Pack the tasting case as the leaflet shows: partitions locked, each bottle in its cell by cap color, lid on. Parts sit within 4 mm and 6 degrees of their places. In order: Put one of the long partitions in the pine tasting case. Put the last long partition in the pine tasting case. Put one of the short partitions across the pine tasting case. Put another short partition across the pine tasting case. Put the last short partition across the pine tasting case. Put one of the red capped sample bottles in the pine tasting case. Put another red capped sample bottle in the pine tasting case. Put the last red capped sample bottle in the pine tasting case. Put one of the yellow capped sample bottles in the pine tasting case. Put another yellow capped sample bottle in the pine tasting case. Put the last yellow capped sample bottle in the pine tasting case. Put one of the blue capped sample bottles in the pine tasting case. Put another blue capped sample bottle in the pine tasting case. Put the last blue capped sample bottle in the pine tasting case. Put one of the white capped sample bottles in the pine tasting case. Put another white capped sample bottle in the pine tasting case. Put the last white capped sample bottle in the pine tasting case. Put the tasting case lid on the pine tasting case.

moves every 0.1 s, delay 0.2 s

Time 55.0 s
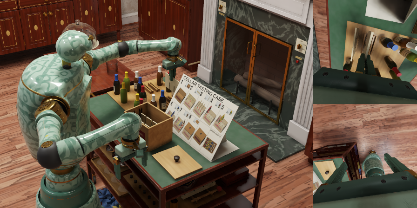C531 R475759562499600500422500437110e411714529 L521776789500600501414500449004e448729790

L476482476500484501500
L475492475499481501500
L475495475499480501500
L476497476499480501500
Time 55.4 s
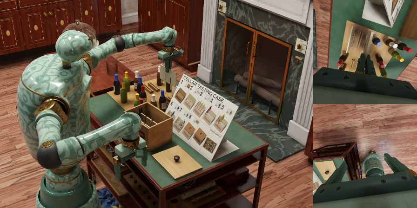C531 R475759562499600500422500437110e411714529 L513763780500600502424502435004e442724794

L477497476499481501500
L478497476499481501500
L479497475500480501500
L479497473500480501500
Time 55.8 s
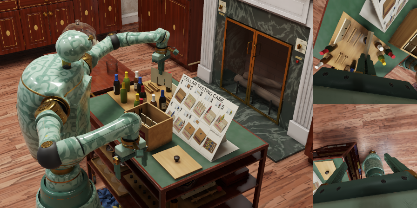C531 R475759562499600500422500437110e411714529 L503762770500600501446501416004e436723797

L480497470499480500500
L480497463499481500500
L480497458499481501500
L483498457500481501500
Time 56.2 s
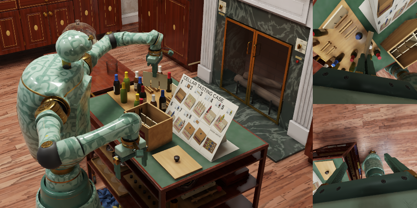C531 R475759562499600500422500437110e411714529 L495761759501600501472501404004e435722797

L487497458500480501500
L491498461499480501500
L494498465499481500500
L497498468499481500500
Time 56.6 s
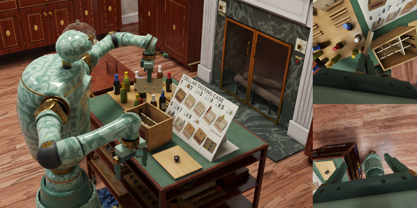C531 R475759562499600500422500437110e411714529 L489759741500600501500501400004e443719793

L498498468500481500500
L499499468500481500500
L500499468500481500500
L500498467499480500500
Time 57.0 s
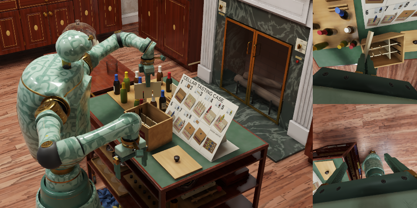C531 R475759562499600500422500437110e411714529 L488759727500600501527501404004e452716787

L500498465499481499500
L500500464500483499500
L500502467500485500500
L499508476499491500500
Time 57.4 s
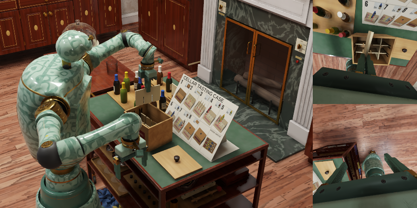C531 R475759562499600500422500437110e411714529 L488759713501600501553500415004e461711778

L499514487499496500500
L499514496
L500509499
L500505500
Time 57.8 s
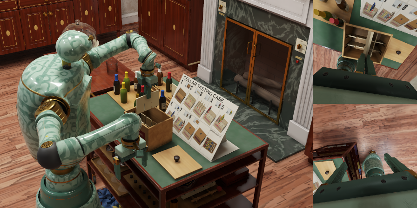C531 R475759562499600500422500437110e411714529 L488763704501600501563500422004e466712773

hold
hold
hold
hold
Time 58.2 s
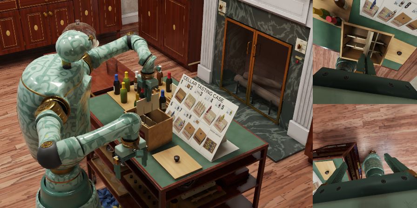C531 R475759562499600500422500437110e411714529 L488765704501600501563500422004e466713773

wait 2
L500504501498500502500
L501507502495500505500
L502507502
L502505502
L502503502
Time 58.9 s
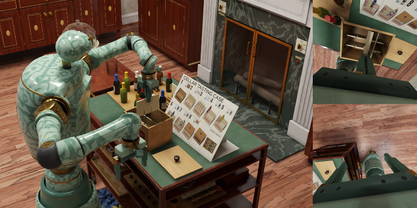C531 R475759562499600500422500437110e411714529 L488767704496600497563500422004e465716775

L502502502
L501502501501500498500
L499504500503500496500
L498505499504500495500
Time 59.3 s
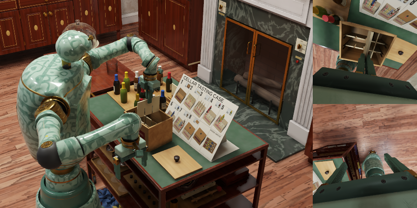C531 R475759562499600501422500437110e411714529 L489768705496600496563500422004e465716775

L498507499504500496500
L499512499
L500518500
L500520500
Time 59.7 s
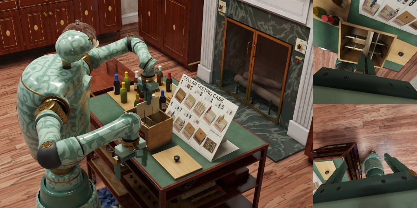C531 R475759562499600500422500437110e411714529 L488771704501600501562500422004e466717773

L499518500
L499515500
L499513500
L499512501
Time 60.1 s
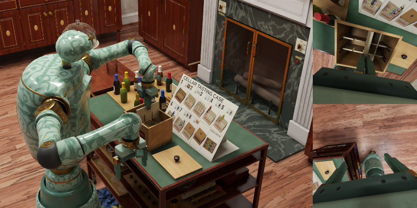C531 R475759562499600500422500437110e411714529 L488779704501600501562500422004e467721773

L499513500
L500517500
L500519500
L500517500
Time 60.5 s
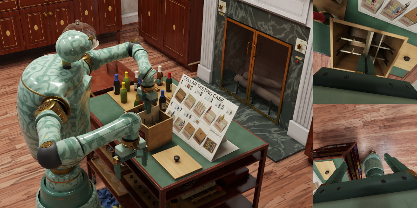C531 R475759562499600500422500437110e411714529 L488785704501600501562500422004e467725773

L500513500
L499511500
L499512500
L500514500
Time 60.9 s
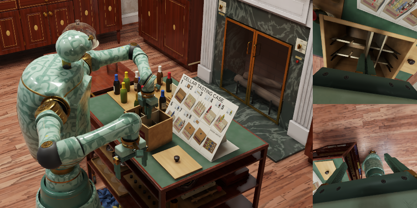C531 R475759562499600500422500437110e411714529 L488792704501600501562500422004e467729773

L500516501
L499516501
L499514500
L500511500
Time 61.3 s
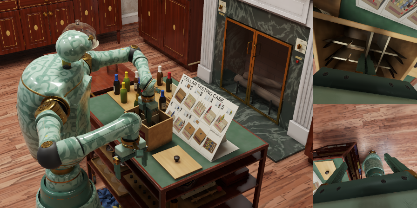C531 R475759562499600500422500437110e411714529 L488798704501600501562500422004e467733773

L500508500
L499505500
hold
hold
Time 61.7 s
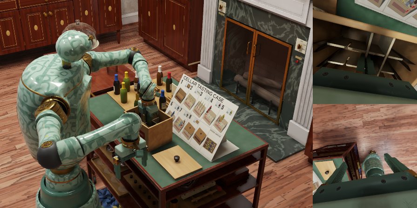C531 R475759562499600500422500437110e411714529 L488802704501600500562500422004e466735772

L500500500
hold
hold
hold
hold
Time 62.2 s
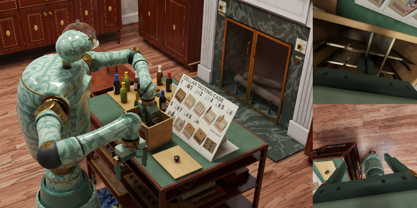C531 R475759562499600500422500437110e411714529 L488802704501600501562500422004e467735772

hold
hold
hold
L500500500500500500512
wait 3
L499499500
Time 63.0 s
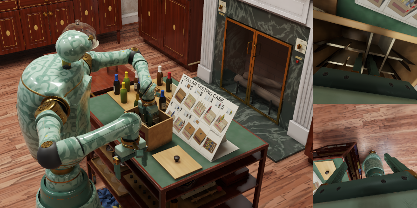C531 R475759562499600500422500437110e411714529 L488802704501600501562500422016e467735772

L499493500
L499485500
L499471500
L499457501
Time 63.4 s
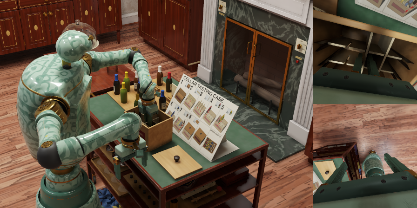C531 R475759562499600500422500437110e411714529 L488799704501600500562500422016e467733772

L501451505500502500500
L503452512500504500500
L507465523500509500500
L511483533500515501500
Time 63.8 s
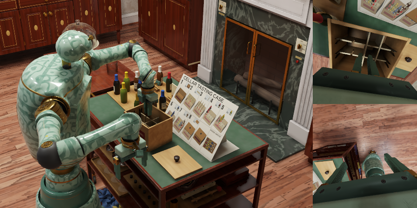C531 R475759562499600501422500437110e411714529 L488780706502600500560499420016e465722775

L512496538500518501500
L512500537500519500500
L510500533500519500500
L510499531500519500500
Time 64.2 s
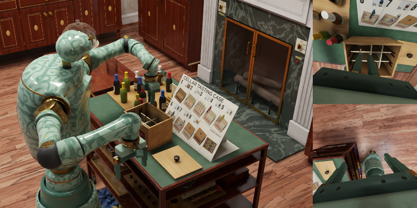C531 R475759562499600501422500437110e411714529 L493776721501600500539499408016e456722784

L510500531501520500500
L511500532501520500500
L512500533500519500500
L513500534500519500500
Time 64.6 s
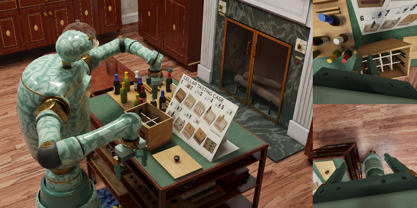C531 R475759562499600501422500437110e411714529 L498776734500600500511500401016e450724789

L516499538500519500500
L519499543501518499500
L521500545501518499500
L521500543500518500500
